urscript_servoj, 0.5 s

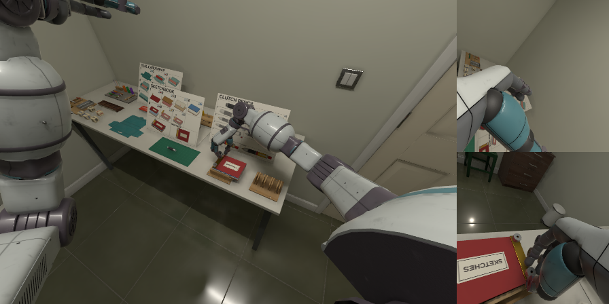R joints 47 35 -36 74 81 -81 -69, 706 -243 79, 1 0 -100, 8 100 0, 12, tips 18 40 152, 35 76 154, 8 71 153. L joints 63 13 -18 118 26 -89 98, 716 18 691, 47 -83 -30, -86 -51 4, 119, tips 21 14 152, 30 -130 154, 6 -130 154. Torso joints 568. Base. Head -22 46. Camera 103 -31 749, 64 -26 -72, -38 -93 0
servoj([0.8231, 0.6079, -0.6228, 1.2881, 1.4188, -1.4070, -1.2098]) # right
rq_move(228) # right
set_thumb([0.018, 0.040, 0.152]) # right
set_index([0.035, 0.076, 0.154]) # right
set_middle([0.008, 0.071, 0.153]) # right
servoj([1.0956, 0.2344, -0.3166, 2.0639, 0.4531, -1.5547, 1.7179]) # left
rq_move(0) # left
set_thumb([0.021, 0.014, 0.152]) # left
set_index([0.030, -0.130, 0.154]) # left
set_middle([0.006, -0.130, 0.154]) # left
set_torso([0.568])
set_base([0.000, 0.000, 0.0000])
set_head([-0.3865, 0.8032])

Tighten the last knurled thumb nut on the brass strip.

servoj([1.0524, 0.4652, -0.8220, 0.9515, 1.4553, -1.8425, -2.0040]) # right
rq_move(204) # right
set_thumb([0.022, 0.036, 0.153]) # right
set_index([0.034, 0.080, 0.154]) # right
set_middle([0.009, 0.080, 0.154]) # right
servoj([1.0961, 0.2344, -0.3167, 2.0655, 0.4530, -1.5559, 1.7184]) # left
set_head([-0.3875, 0.8033])
